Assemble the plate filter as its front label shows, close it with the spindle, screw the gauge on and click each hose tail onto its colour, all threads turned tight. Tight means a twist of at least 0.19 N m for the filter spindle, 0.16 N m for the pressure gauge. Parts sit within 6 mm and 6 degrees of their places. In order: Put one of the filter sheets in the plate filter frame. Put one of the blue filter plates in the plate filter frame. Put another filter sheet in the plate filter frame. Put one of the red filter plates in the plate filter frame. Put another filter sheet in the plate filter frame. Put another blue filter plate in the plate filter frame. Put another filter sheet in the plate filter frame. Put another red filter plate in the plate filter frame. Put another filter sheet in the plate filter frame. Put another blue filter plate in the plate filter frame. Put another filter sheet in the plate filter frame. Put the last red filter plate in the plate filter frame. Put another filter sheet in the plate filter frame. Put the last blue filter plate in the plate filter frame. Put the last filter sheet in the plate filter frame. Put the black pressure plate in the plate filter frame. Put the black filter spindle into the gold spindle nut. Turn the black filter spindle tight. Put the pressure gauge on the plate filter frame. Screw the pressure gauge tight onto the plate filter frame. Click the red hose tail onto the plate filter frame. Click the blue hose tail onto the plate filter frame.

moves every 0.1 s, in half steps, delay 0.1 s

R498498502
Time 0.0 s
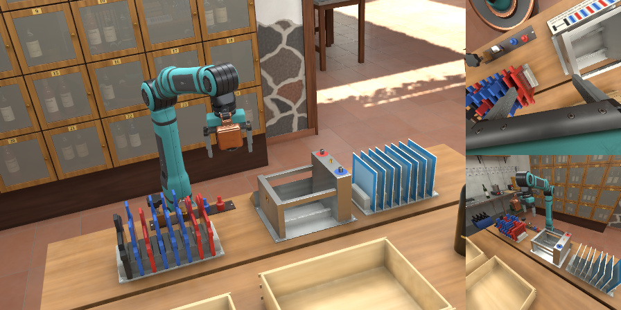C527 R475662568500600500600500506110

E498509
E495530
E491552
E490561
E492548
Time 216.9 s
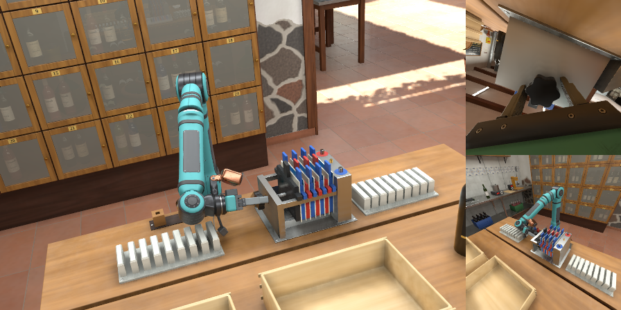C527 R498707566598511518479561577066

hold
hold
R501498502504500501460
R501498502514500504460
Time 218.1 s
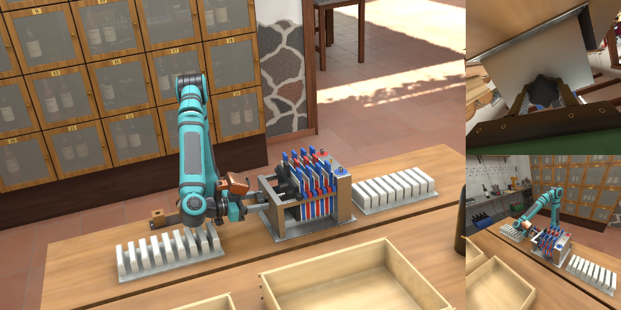C527 R498707567595513529475475593050

R501496504581500522500
R499496504554500515500
R499496504535500509500
R499498502529500508500
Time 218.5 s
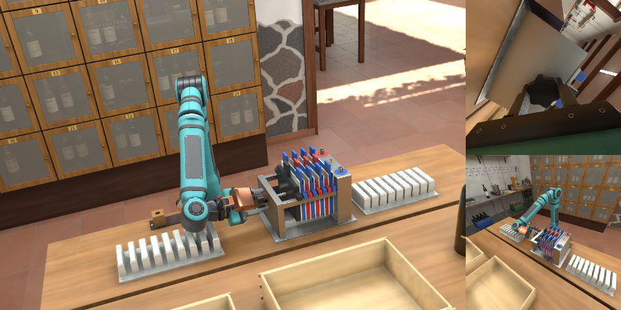C527 R498707567593510536482428567050

R501498502527500507500
R501498502525500507500
R501498502519500505500
hold
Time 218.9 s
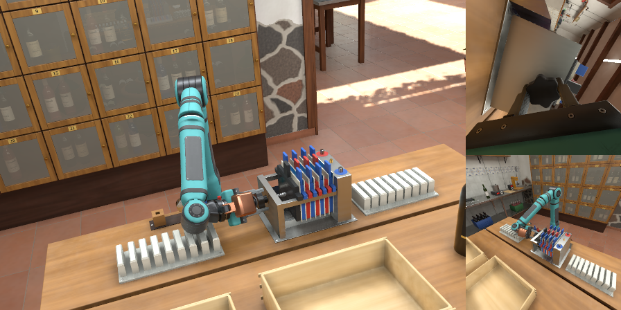C527 R498706567593508537485417554050

hold
hold
R499498502502500501520
hold
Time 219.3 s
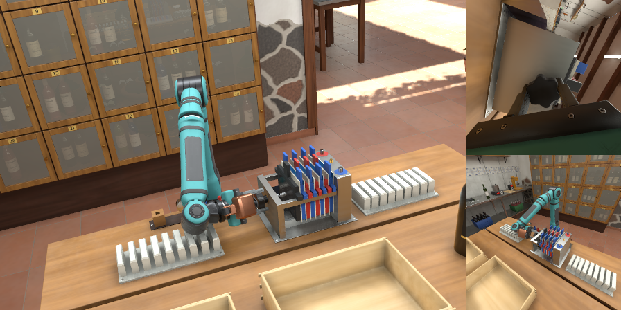C527 R498706567592507537486415551050

hold
hold
R490494499
R472490495
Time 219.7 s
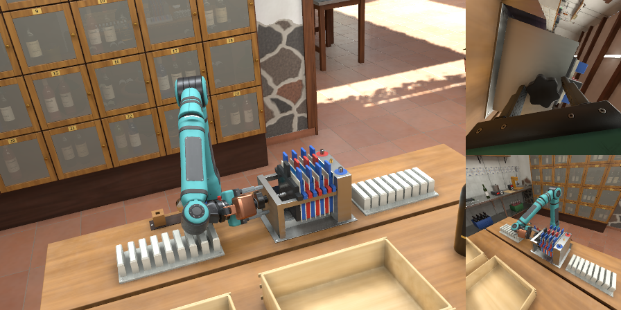C527 R498706567592507537486415550070

R453480491503502505500
R439472489508504510500
R437462494517510523500
R445456500527516535500
